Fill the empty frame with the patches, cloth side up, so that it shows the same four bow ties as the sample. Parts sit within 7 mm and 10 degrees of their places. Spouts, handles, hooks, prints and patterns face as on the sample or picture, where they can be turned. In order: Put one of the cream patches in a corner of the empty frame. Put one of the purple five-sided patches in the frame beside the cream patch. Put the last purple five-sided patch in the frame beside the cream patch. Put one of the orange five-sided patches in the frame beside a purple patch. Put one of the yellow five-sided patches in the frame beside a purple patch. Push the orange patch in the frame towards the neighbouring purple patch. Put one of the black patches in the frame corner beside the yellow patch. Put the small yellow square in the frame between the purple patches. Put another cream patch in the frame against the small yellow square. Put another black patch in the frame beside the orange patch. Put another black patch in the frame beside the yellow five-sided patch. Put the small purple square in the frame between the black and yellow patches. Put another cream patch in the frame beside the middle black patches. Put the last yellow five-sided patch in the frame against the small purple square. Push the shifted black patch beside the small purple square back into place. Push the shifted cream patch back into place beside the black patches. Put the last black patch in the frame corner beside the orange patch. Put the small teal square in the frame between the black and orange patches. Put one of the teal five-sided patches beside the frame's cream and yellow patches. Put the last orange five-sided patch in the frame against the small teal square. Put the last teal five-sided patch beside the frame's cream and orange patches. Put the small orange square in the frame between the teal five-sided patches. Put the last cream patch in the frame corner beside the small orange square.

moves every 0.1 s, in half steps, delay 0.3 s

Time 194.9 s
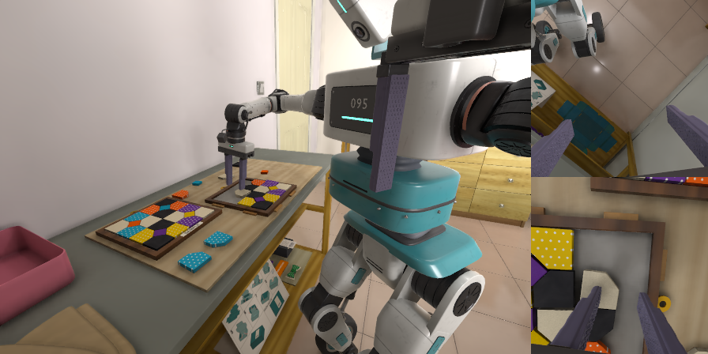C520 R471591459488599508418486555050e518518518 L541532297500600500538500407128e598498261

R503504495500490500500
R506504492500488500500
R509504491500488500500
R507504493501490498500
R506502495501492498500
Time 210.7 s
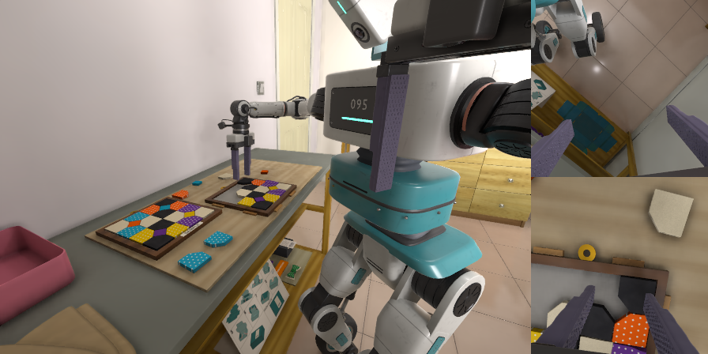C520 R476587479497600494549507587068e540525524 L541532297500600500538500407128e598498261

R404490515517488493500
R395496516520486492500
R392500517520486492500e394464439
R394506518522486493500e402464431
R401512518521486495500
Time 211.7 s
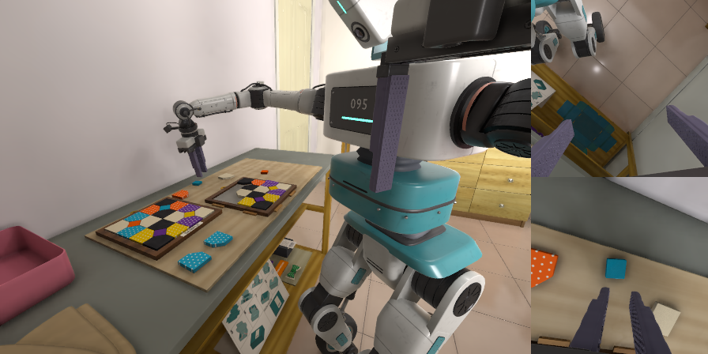C520 R430586486509597523529476593029e493511497 L541532297500600500538500408128e598498261

hold
hold
R498508499499498502500
R498516499
R500524500
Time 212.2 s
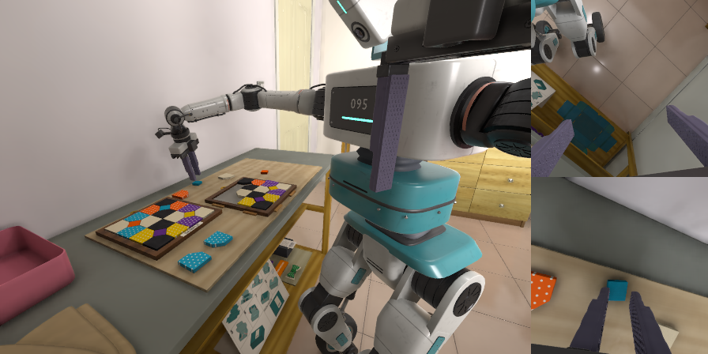C520 R427589487508596526527473592029e491512495 L541532297500600500538500407128e598498261

R500526500
R498526499
R500522500
R500514500
R500512500500498500480
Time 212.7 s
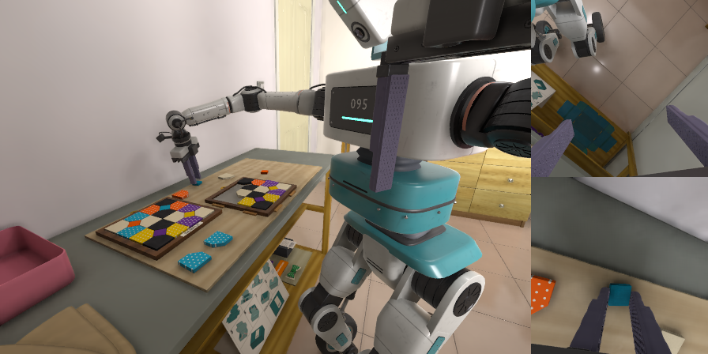C520 R426594487507596526527473593029e490514495 L541532297500600500538500407128e598498261

hold
hold
R501514498497500500500
R500518497
hold
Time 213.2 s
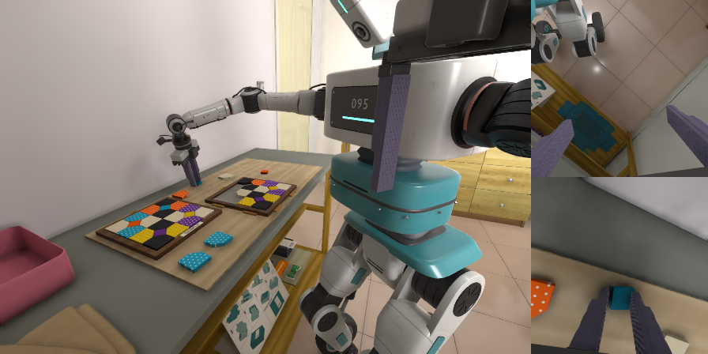C520 R427595488507596527526472592014e490514494 L541532297500600500538500407128e598498261

R500516497496500499496
R500504497
R502490497
R515464493499508502500
R532442493503518500500
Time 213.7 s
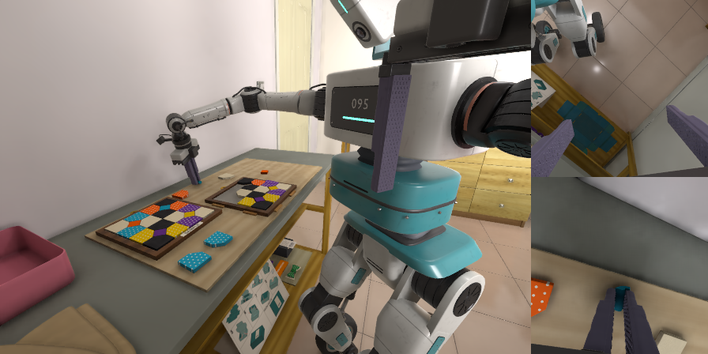C520 R426595487508596527527472592013e490514494 L541533297500600500538500408128e598498261

R556446486504532498500
R580462481505544496500
R598482476507554493500
R607494473506560492500
R611500471506562492500
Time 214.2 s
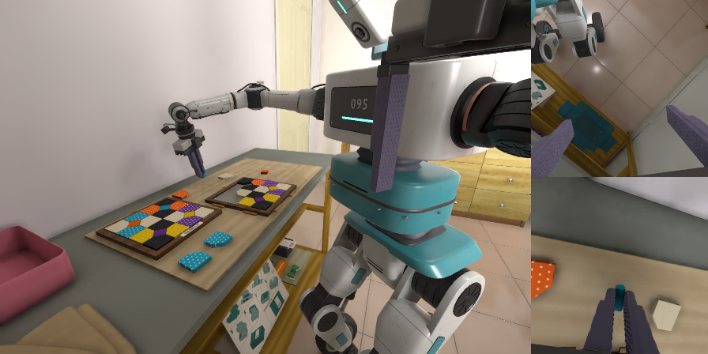C520 R438583484513596526546471584013e496511501 L541532297500600500538500408128e598498261

R610502473505562489500e534502529
R602506474505558489500
R591512476504552491500
R569522483500538493500
R544526487499524494500
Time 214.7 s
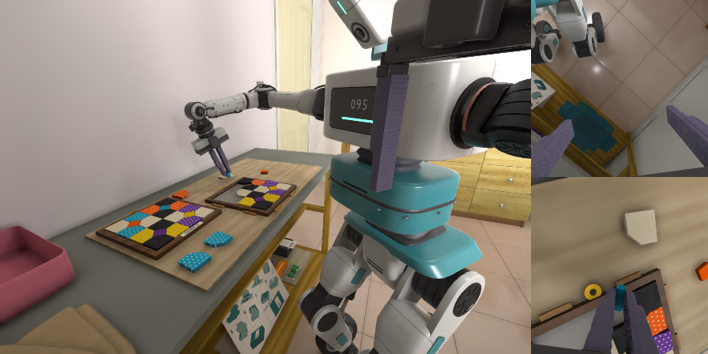C520 R467583477532593519581463545013e505513509 L541532297500600500538500408128e598498261

R522518493500512497500
R507508497
R500502500
hold
hold
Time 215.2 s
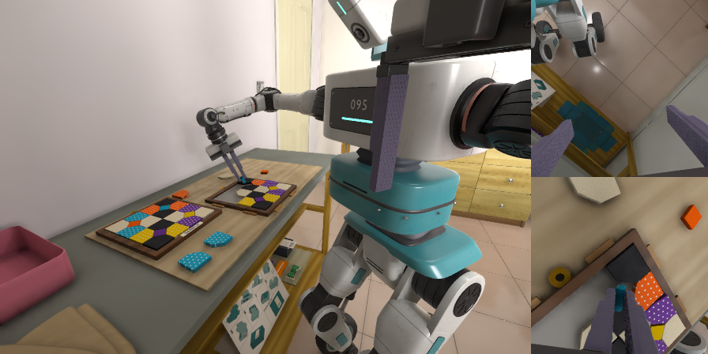C520 R477588474538592512587460528013e509515513 L541532297500600500538500407128e598498261

R500500497501502498500
R498502496
R495514497
R496526499
R496526499
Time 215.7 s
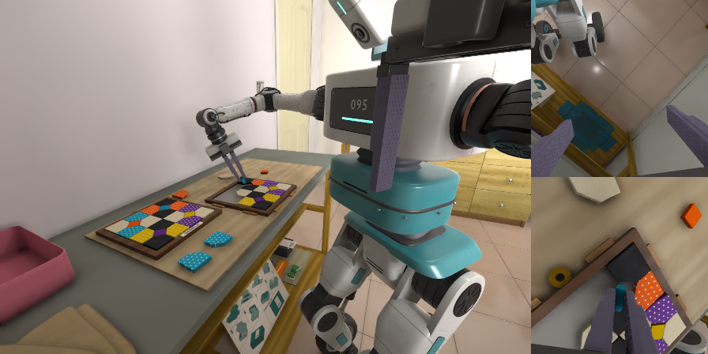C520 R477588473539591512587459527013e509515512 L541532297500600500538500407128e598498261

R494518498500500500514
R497510498
R498504499
hold
hold
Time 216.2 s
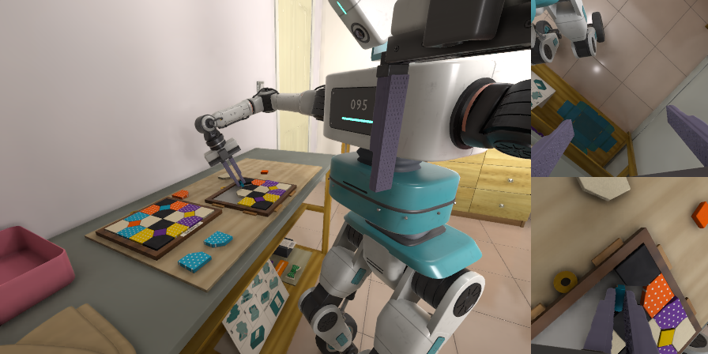C520 R476593473540591512587458526013e506515511 L541532297500600500538500407128e598498261

hold
R498498499499500502512
R497494498497500508500
R494490498495500514500
R496488499493500527500
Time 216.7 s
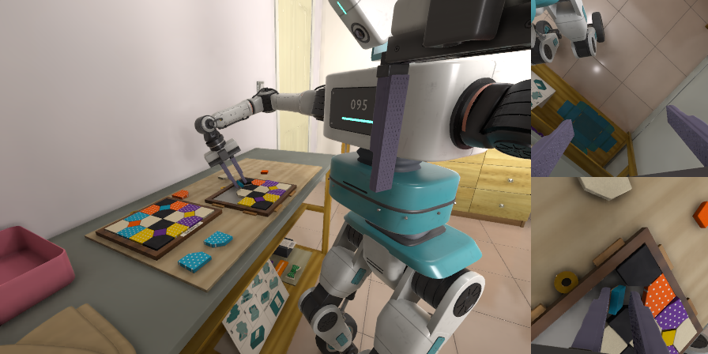C520 R476593473538592512588460527039e507515511 L541532297500600500538500408128e598498261

R494488498489500539500
R494492498486500544500
R493494500486500541500
R496496499491500526500
R498498499
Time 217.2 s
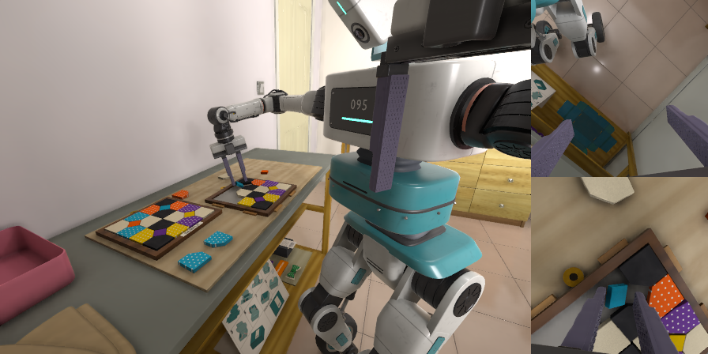C520 R474590472512599504595487529039e522519520 L541532297500600500538500407128e598498261

hold
hold
hold
hold
R517496504503500490500
